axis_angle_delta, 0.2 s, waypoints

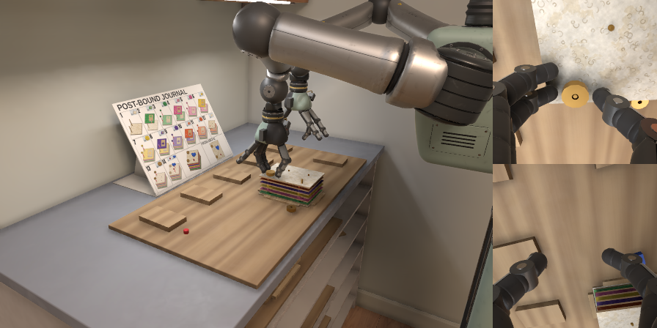R 537 -216 992, 0 0 -100, -99 13 0, 52, tips 0 -36 145, 23 103 129, 0 34 147, -23 103 129. L 502 39 953, 0 1 -100, -99 13 0, 33, tips 0 26 145, 23 -24 146, 0 -24 146, -23 -101 131. Base. Camera 49 948 1373, 47 -80 -37, -86 -51 1

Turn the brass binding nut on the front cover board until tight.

right position: 0.0 0.0 0.0; rotation: -0.25 -0.49 -0.84 0.5; gripper: 5.2; thumb: 0.0 0.0 0.0; index: 0.0 0.0 0.0; middle: 0.0 0.0 0.0; ring: 0.0 0.0 0.0
left position: -0.1 0.6 0.0; gripper: 2.3; thumb: 0.0 -0.5 0.0; index: 0.0 0.5 0.0; middle: 0.0 0.4 0.0; ring: 0.0 -0.3 -0.3
base: 0.0 0.0 0.0
